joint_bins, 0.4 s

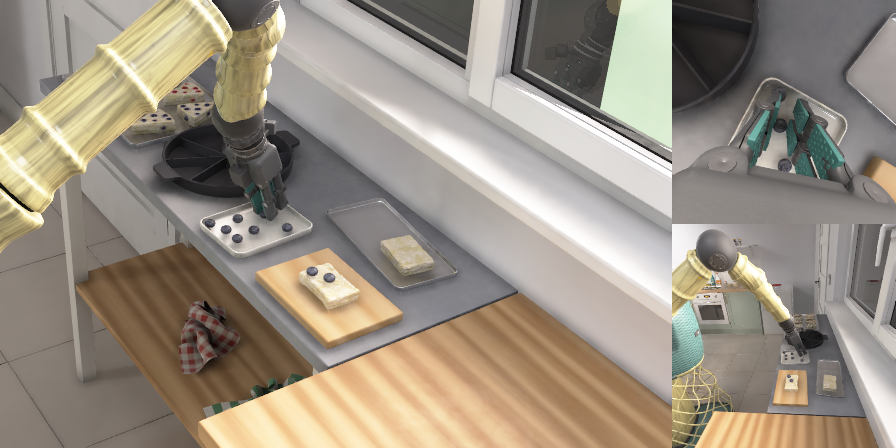R joints 128 13 29 105 -85 -29 -103, 801 -63 33, 38 4 -93, 9 -100 -1, 19. Torso joints 613. Base. Camera -395 -1335 1105, 62 57 -54, 70 -71 5

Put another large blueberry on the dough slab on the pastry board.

136 137 130 134 134 123 118 42 128 128 128 128
